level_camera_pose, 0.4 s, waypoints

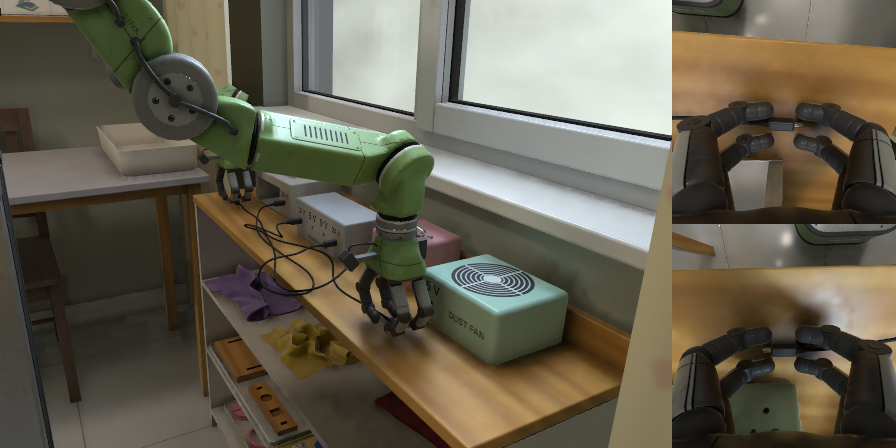R 90 430 767, 0 100 0, -48 0 88, 20, tips 18 -18 131, 18 18 131, -18 18 131, -18 -18 130. L -259 430 1409, -1 100 0, -52 0 86, 19, tips 18 18 130, 18 -18 131, -18 -18 131, -18 18 131. Base. Camera 436, 0 33 94, 100 -1 0
R522607442500600500452500588020t500500500i500500500m500500500r500500500 L435607602499600500448500586019t500500500i500500500m500500500r500500500 B500500500

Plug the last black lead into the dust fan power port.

R518606440500600500463500593020m500499500 L433605600500600500436500576019t500499499
